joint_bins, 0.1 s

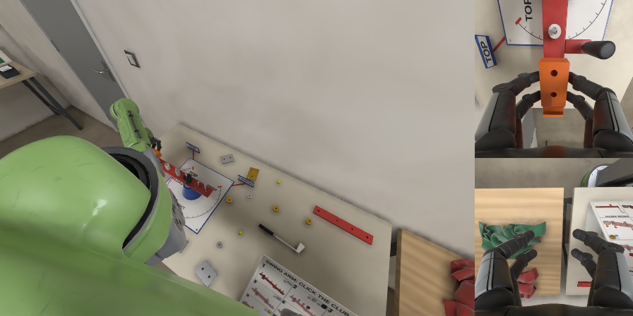R joints 85 -39 96 54 123 144 -52, 112 -547 243, 0 0 -100, 0 100 0, 60, tips 18 -38 146, 18 38 146, -18 38 146, -18 -38 146. L joints 61 29 42 27 42 -121 -21, 351 688 194, 0 -1 -100, -100 2 -1, 34, tips 19 25 146, 18 -25 146, -18 -25 146, -18 25 146. Torso joints 825. Base. Camera 96 40 864, 52 31 -79, 51 -86 0

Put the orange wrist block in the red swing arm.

128 128 128 128 128 128 128 121 128 128 128 128 128 128 128 128 128 128 128 128 128 129 126 128 127 130 127 38 128 128 128 128 128 128 128 128 128 128 128 128 128 128 128 128
